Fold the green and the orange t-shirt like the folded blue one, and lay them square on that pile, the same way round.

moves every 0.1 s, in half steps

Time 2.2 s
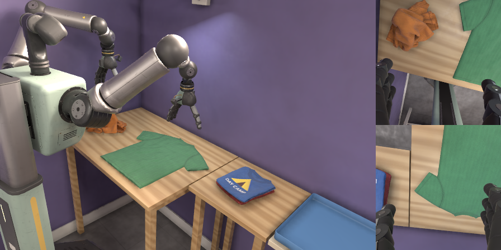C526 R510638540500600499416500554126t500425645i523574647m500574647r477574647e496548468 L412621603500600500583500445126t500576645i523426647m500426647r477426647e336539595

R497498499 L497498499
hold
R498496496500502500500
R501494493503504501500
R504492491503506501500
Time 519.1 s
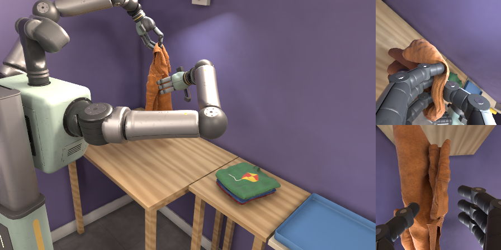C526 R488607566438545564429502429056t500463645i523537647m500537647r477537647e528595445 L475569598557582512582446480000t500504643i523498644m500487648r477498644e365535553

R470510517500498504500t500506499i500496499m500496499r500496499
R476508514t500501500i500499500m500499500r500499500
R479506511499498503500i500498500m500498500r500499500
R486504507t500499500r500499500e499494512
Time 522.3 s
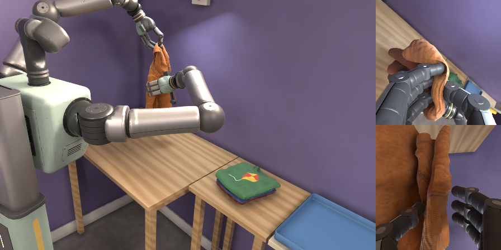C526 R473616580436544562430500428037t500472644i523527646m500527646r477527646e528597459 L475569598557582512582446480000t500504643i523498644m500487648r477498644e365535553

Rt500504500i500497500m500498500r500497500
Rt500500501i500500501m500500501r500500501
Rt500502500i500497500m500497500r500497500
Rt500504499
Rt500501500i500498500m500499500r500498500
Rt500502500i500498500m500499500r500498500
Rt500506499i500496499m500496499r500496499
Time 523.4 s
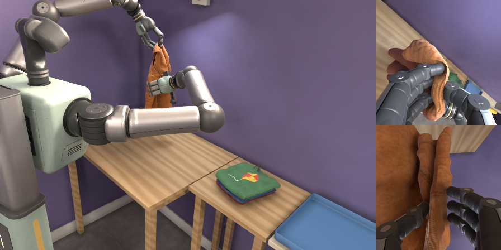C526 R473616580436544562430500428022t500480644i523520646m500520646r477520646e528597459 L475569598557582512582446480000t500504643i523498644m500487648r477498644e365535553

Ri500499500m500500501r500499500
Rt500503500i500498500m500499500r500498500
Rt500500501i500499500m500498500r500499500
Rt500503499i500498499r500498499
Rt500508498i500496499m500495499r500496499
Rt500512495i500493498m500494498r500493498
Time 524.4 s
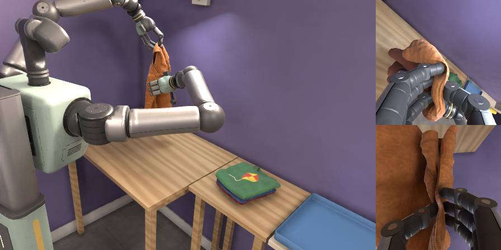C526 R473616580436544562430500428001t500493640i523511644m500512645r477511644e528597459 L475569598557582512582446480000t500504643i523498644m500487648r477498644e365535553

Rt500503500i500497500m500496500r500497500
Rt500504499i500497499m500496499r500497499
Rm500495499
Rt500505499i500497500r500497500
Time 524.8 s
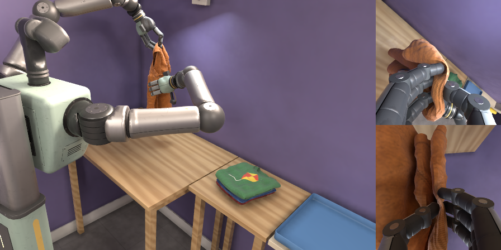C526 R473616580436544562430500428000t500494641i523508644m500511645r477508644e528597459 L475569598557582512582446480000t500504643i523498644m500487648r477498644e365535553

Rt500505498
Rm500494498r500498500
Rt500506498i500498500m500493498r500498500
hold
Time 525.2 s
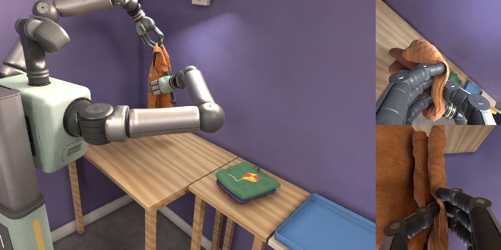C526 R473616580436544562430500428000t500494641i523506644m500512646r477506644e528597459 L475569598557582512582446480000t500504643i523498644m500487648r477498644e365535553

hold
Rt500507497i500498499m500492497r500498499
hold
hold
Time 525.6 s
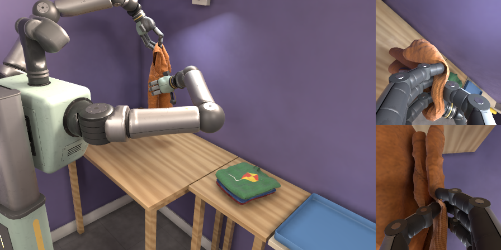C526 R473616580436544562430500428000t500495642i523504644m500512646r477505644e528597459 L475569598557582512582446480000t500504643i523498644m500487648r477498644e365535553

Ri500499500
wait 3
Rm500491497
R497498499
R501496497 L495498498
R504494494498500496500 L493500499500498500500
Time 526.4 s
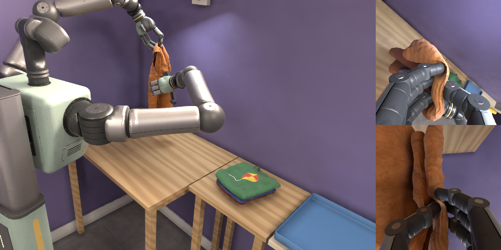C526 R473615580436544562430500428000t500495642i523504644m500512646r477504644e528597459 L475569598557582512582446480000t500504643i523498644m500487648r477498644e365535553

R509490491497502495500 L493500499499494498500
R513488489496502493500 L490500498497492499500
R518486487496502491500r500499500 L487500497496490497500
R519484484495504489500 L487502497496488497500
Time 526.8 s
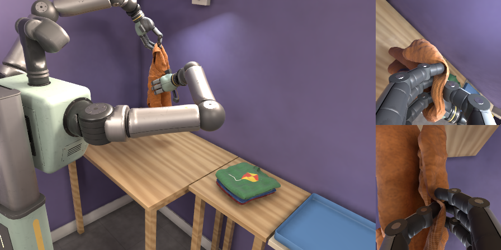C526 R477613577439549562430502429000t500495642i523504644m500512646r477504644e528594458 L473569598557581514582445485000t500504643i523498644m500487648r477498644e363535553

R521482483496504487500 L487502500496486497500
R523480484496504487500r500499500 L486502498496486496500
R525478483494504487500 L486502498496484496500
R525478483493504486500 L484504499496480496500
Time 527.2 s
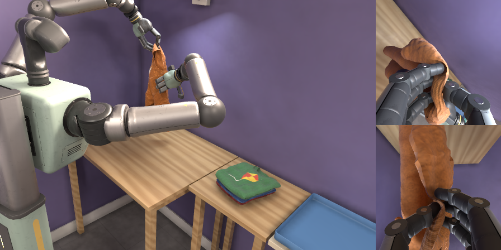C526 R482610574445556562428506431000t500495642i523504644m500512646r477503644e528590456 L471570598557580517582443496000t500504643i523498644m500487648r477498644e360534555

R526476485494504483500 L483504497493478495500
R524476486494504483500 L481504498493478495500
R519478488495502485500 L481504498493478495500
R517478489495502485500 L481504498493478495500
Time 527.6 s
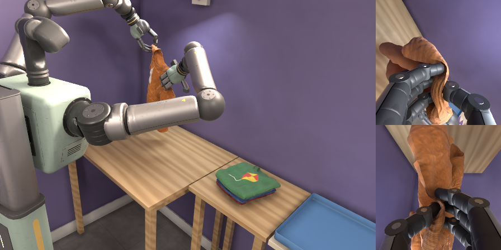C526 R488605571454565561427511433000t500495642i523504644m500512646r477503644e526585457 L468571598557579523579440512000t500504643i523498644m500487648r477498644e356534556

R514478493496504484500 L481504498493476495500
R510478497498504483500e491470509 L481504498493474495500
R508476498498502483500e488466513 L480506496493474495500
R506474499498502483500 L480504496493474495500
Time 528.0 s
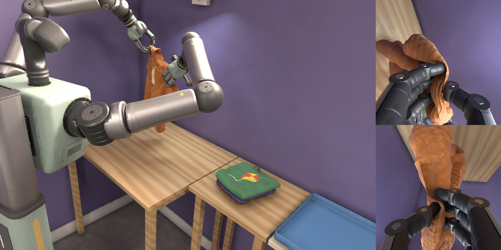C526 R492601570463571560427519434000t500495642i523504644m500512646r477503644e525578458 L465573598555578530572438530000t500504643i523498644m500487648r477498644e352534556

R504474500497502481500 L481504498495474494500
R505472502498502479500 L481504498493474495500
R505470502499502476500 L481504498492474493500
R504468500499502476500e479454513 L481504498492474493500
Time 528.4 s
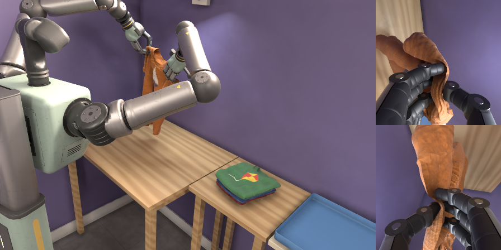C526 R494596571475576560430529435000t500495642i523504644m500512646r477503644e522571461 L461574598552577536562437547000t500504643i523498644m500487648r477498644e351534557

R504466500499502476500e474446506 L481504498493476495500
R505464502500502473500e470444504 L481504498493476495500
R505466502500502473500e470446504 L481504498495478494500
R504468503501500475500e469448504 L483504497496478496500
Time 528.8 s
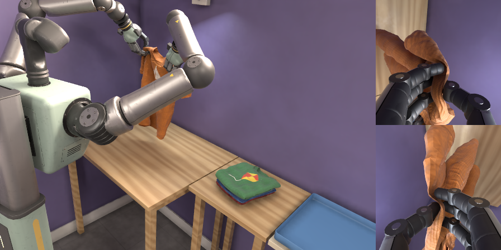C526 R496589571491579560436541435000t500495642i523504644m500512646r477503644e516560461 L458575598549577541549437560000t500504643i523498644m500487648r477498644e350534557

R504468503499500476500e468450503 L484502499494480496500
R503470501499502476500e465452502 L487504497494482496500
R503472501500502478500i500499500e467458501 L486502498496482496500
R503474501501500479500 L486502498496484496500
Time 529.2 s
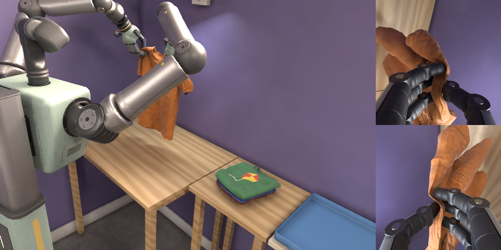C526 R498583572505580560444552435000t500495642i523504644m500512646r477503644e509549461 L455576598545577545538438569000t500504643i523498644m500487648r477498644e350533556

R503474501502500481500t500507497 L487500497496488497500
R501478502500502482500 L490502498496490497500e502496495
R501482502499502485500e479478506 L493502499498490496500e502496495
R498484501499500489500m500490497e482480500 L493500499499492498500
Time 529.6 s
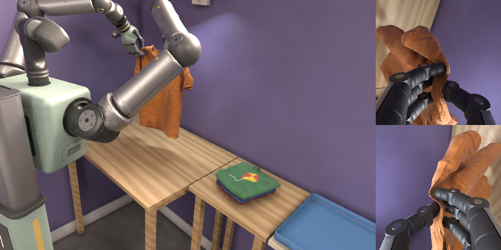C526 R499578573515578560451559436000t500495642i523503644m500512646r477503644e504545462 L454577598543577547530439573000t500504643i523498644m500487648r477498644e350532555

R497490499501500493500r500499500e486486498 L493500499
R497494499e490490498 L495498498500498500500
Ri500499500
Rt500508497
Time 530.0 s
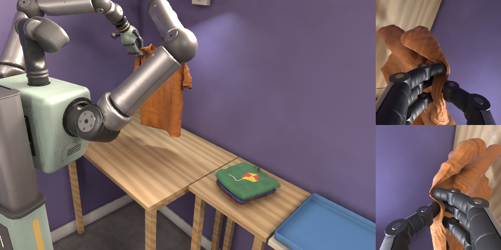C526 R499577573518578560452560436000t500495642i523503644m500512647r477502644e502542461 L453577598542577548529439574000t500504643i523498644m500487648r477498644e350532555

hold
hold
R496496497t500508496i500499500m500489497r500499500
hold
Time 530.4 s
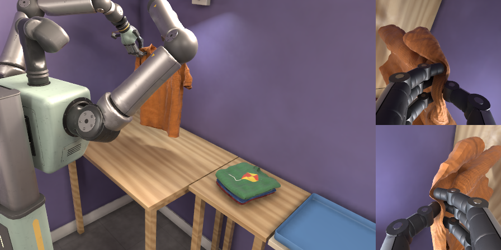C526 R499577573518578560452560436000t500495643i523503644m500513647r477502644e502542461 L453577598542577548529439574000t500504643i523498644m500487648r477498644e350532555

Rt500508496i500498500
Rt500509496i500498499m500488496r500499500
hold
Rr500498500
hold
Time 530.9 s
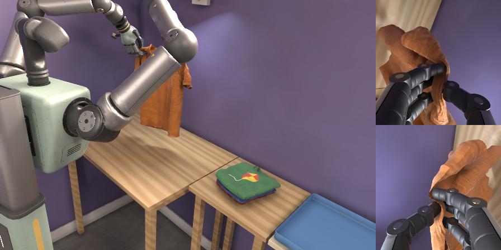C526 R499577573518578560452560436000t500496643i523501644m500513648r477501644e502542461 L453577598542577548529439574000t500504643i523498644m500487648r477498644e350532555

Ri500499500
Rt500509495m500487495
hold
hold
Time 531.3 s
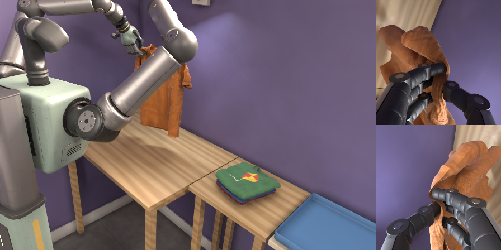C526 R499577573518578560452560436000t500496643i523501644m500513648r477500644e502542461 L453577598542577548529439574000t500504643i523498644m500487648r477498644e350532555

hold
R497498499
hold
hold
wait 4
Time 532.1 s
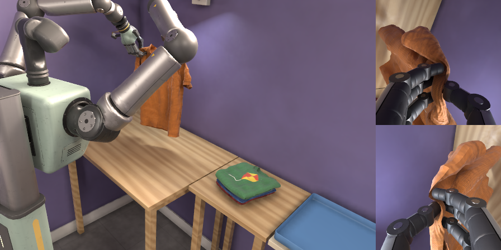C526 R499577573518578560452560436000t500496643i523501644m500513648r477500644e502542461 L453577598542577548529439574000t500504643i523498644m500487648r477498644e350532555

B500500498
B500503489
B500509472
B500515455
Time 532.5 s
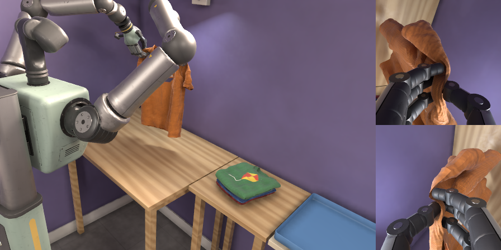C526 R503577567521578559449560439000t500496643i523501644m500513648r477500644e501542457 L459577595544577545533439572000t500504643i523498644m500487648r477498644e352532557

B500519444
B501521438
B501521439
B501518445
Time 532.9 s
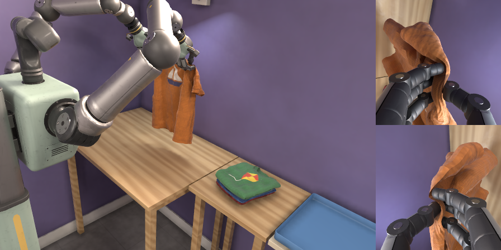C526 R512577548531578555439561449000t500496643i523501644m500513648r477500644e490542440 L474577583552577536545439565000t500504643i523498644m500487648r477498644e362532565

B500514458
B500508474
hold
L496498497
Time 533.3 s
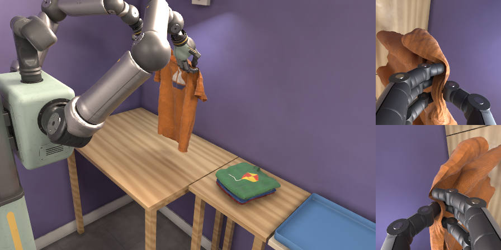C526 R515577541535578552435560453000t500496643i523501644m500513648r477500644e484542433 L479577579554577533550439562000t500504643i523498644m500487648r477498644e367532569

hold
hold
hold
hold
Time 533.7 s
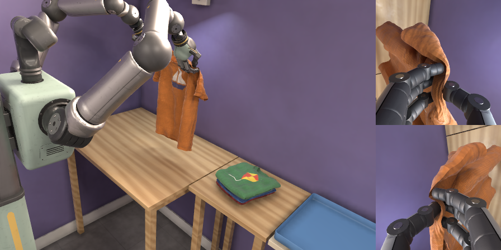C526 R515577541535578552435560453000t500496643i523501644m500513648r477500644e485542433 L479577579554577533550439562000t500504643i523498644m500487648r477498644e367532568

hold
hold
hold
hold
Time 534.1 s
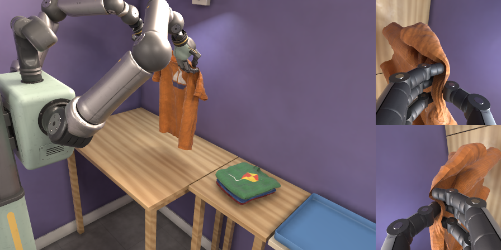C526 R515577541535578552435560453000t500496643i523501644m500513648r477500644e484542433 L479577579554577533550439562000t500504643i523498644m500487648r477498644e367532568

hold
R496498502 L496498502
R498500505 L498500505
R501502511501500497500 L499502512502500499500
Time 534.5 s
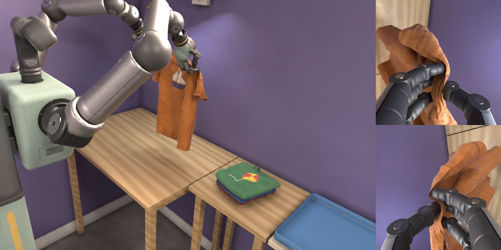C526 R515577542535578553436561453000t500496643i523501644m500513648r477500644e485542434 L479577579554577533550439562000t500504643i523498644m500487648r477498644e367532569

R502502517 L502502517
R502504521503500496500 L502504521503500496500
R504506522503502496500 L504504525504498496500
R506506526503502496500 L504506530504498496500
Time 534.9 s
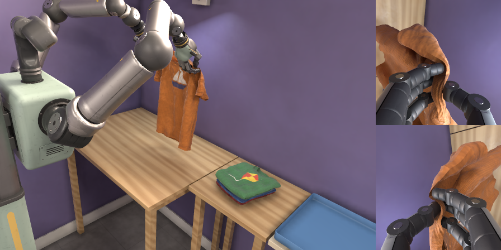C526 R517579547537576553437563455000t500496643i523501644m500513648r477500644e485542437 L480578584555575535548436561000t500504643i523498644m500487648r477498644e367533571

R506506530504500496500 L507506532504500496500
R508506534504500494500 L507508537504500496500
R508508538504500494500 L506508539504498496500
R509508540505502493500 L507508541504498496500
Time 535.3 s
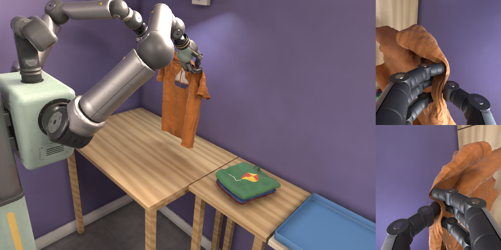C526 R519581555540573555439566457000t500496643i523501644m500513648r477500644e486543442 L483580593557573538545433559000t500504643i523498644m500487648r477498644e368536574

R511508539505502493500 L507508541506500495500
R511508539504500494500 L508510543506500495500
R509510540504500494500 L508510543506498495500
R510510542505502493500 L509510545506498495500
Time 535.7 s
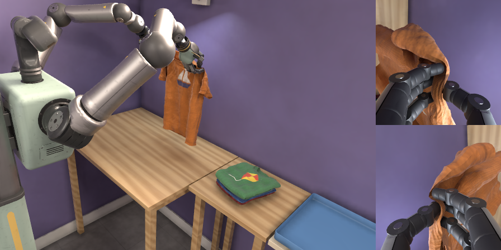C526 R522583564544569557442570459000t500496643i523501644m500513648r477500644e486544449 L485583603559569542543429556000t500504643i523498644m500487648r477498644e368538577

R510510542506502495500e498504537 L511510544504498496500
R512508541506502495500 L509510545504498496500
R511508539504500494500 L507508541506500495500
R510508538504500494500 L509510540506500495500e507512510
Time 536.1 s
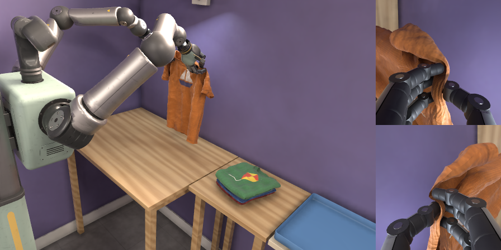C526 R525585573547566559444574462000t500496643i523501644m500513648r477500644e486545457 L488585612561565545540426554000t500504643i523498644m500487648r477498644e369542581

R509508536505500493500 L508508538506498495500
R510508533505502493500 L508506534
R508506530 L506506530504500496500
R505504529503500496500 L505508529
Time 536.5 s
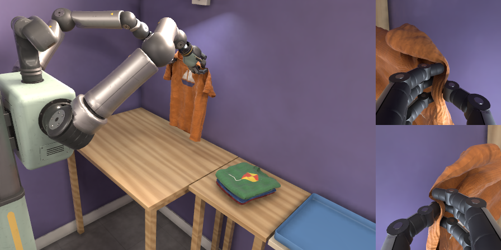C526 R528587581550562560447577464000t500496643i523501644m500513648r477500644e485547463 L490587620563562547537423551000t500504643i523498644m500487648r477498644e370544583

R504504525504500496500 L504506527505500497500
R505504520 L502502521
R504504513503500496500 L503502514503498496500
R502500508 L501500511
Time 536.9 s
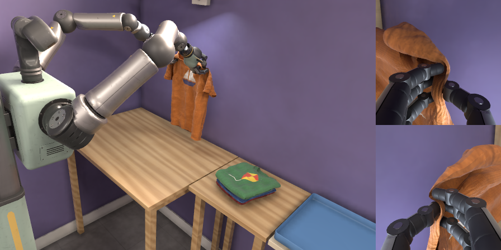C526 R529589586552560561449579466000t500496643i523501644m500513648r477500644e485548467 L491588625564560549536421550000t500504643i523498644m500487648r477498644e370546584

R500498504 L499500507
hold
hold
hold
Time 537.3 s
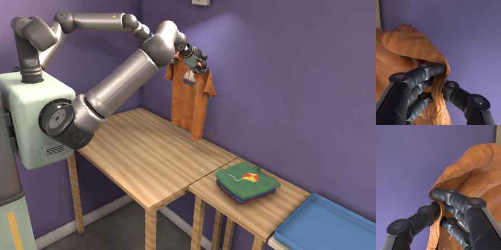C526 R529589586552560561449579466000t500496643i523501644m500513648r477500644e485548468 L491589626564559549535421550000t500504643i523498644m500487648r477498644e371546585

hold
hold
R500498496 L499498498
hold
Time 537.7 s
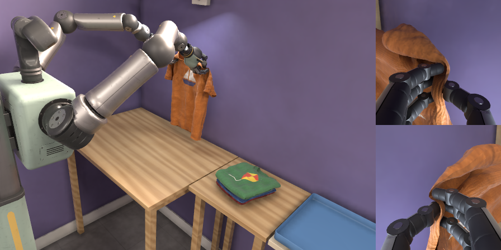C526 R529589586552560561449579466000t500496643i523501644m500513648r477500644e485548468 L492588626564559549535421550000t500504643i523498644m500487648r477498644e371546585

L498498496
hold
hold
hold
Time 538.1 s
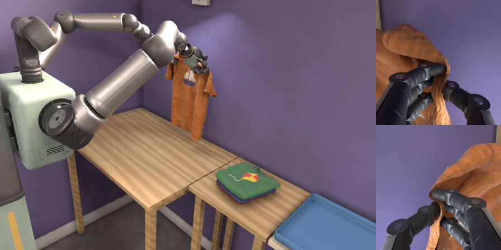C526 R529589586552560561449579466000t500496643i523501644m500513648r477500644e485548468 L492588626564559549535421550000t500504643i523498644m500487648r477498644e371546584

hold
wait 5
R496502497 L496502497
R493508495 L493508495
R490516489498500501500 L491516491499500503500
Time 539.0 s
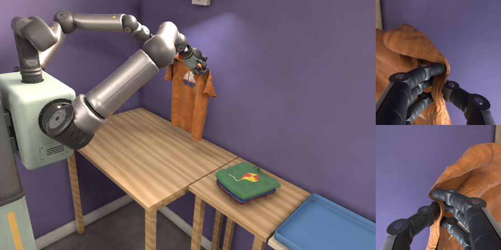C526 R529590585552560561449579466000t500496643i523501644m500513648r477500644e486549467 L491590625564560549536421550000t500504643i523498644m500487648r477498644e370546585

R487524487 L487522487
R484528486499500503500 L485528483498502501500
R483534484499500503500e506504495 L482532482498502501500
R480536483497500504500 L480534483497500504500
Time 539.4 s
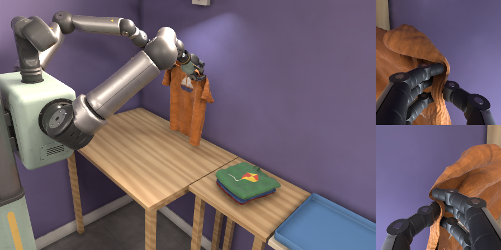C526 R526597583551561560448578465000t500496643i523501644m500513648r477500644e487549465 L488597622563561548537422551000t500504643i523498644m500487648r477498644e368547587

R479536479 L478536482497500504500
R479534479497500504500 L479536481496500502500
R481534480 L479536481496500502500e495506507
R479534481497500504500 L479534481497502504500
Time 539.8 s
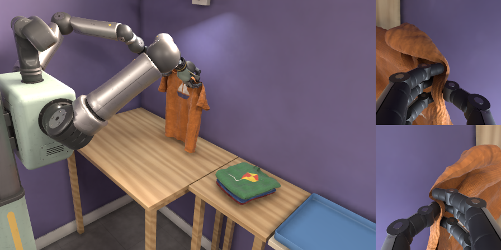C526 R522605579550563559446576464000t500496643i523501644m500513648r477500644e489551463 L484605618562564546539424553000t500504643i523498644m500487648r477498644e366548589

R479534479497498504500 L479532479497502504500
R478534478496498504500 L477532480497500504500
R477536476496500504500 L475536477496500504500
R472538476496500504500 L473538473494502505500
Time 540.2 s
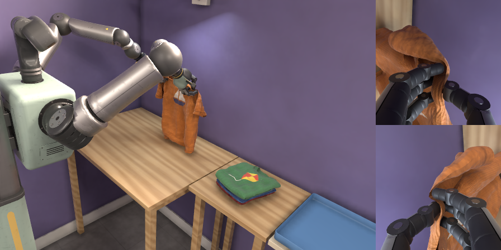C526 R517613574547567558444573461000t500496643i523501644m500513648r477500644e491553460 L479613614560567544542427554000t500504643i523498644m500487648r477498644e363550591

R471538474496498504500 L473538473496502504500
R470540472494498505500 L470540472496500506500
R470540471495500507500 L470540471495500507500
R467542470495500507500e504506496 L469542469494502505500e495504507
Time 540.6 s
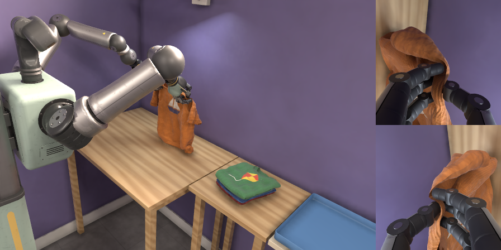C526 R511622568544571555441569458000t500496643i523501644m500513648r477500644e493554458 L473622608557571541545431557000t500504643i523498644m500487648r477498644e362551593

R467544470495498507500e504504496 L467542470494502505500
R467542470494498505500e507508496 L465542471495502507500
R466542468494498505500e510512497 L465542471493500508500
R466544468493500508500e508512498 L467544470493500508500
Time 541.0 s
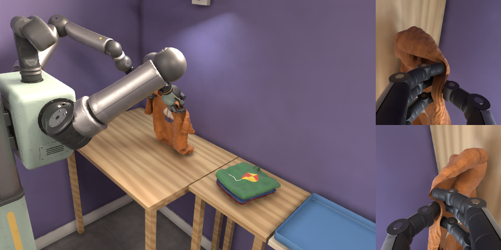C526 R504632562540575553439565454000t500496643i523501644m500513648r477500644e495556456 L466632602554575537549436559000t500504643i523498644m500487648r477498644e360552594

R467542470493500508500e507512501 L469542469494502505500
R467542470495498507500e508512498 L469542469494502505500
R467538470495498507500 L467538470493502508500
R470538471495498507500 L468536471495502507500
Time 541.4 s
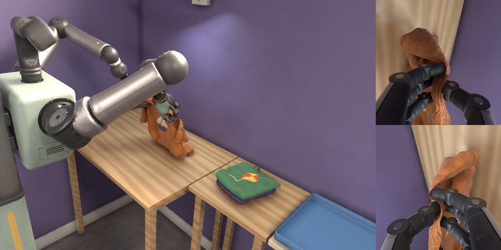C526 R497641555535579549436559451000t500496643i523500644m500513648r477500644e496558455 L459641595551580533553441561000t500504643i523498644m500487648r477498644e359554596

R470536472494498505500 L470536472494500505500
R473534473494500505500 L473534473494500505500
R471532474494500505500 L473532473494502505500
R475530477496500504500 L475528477496502504500
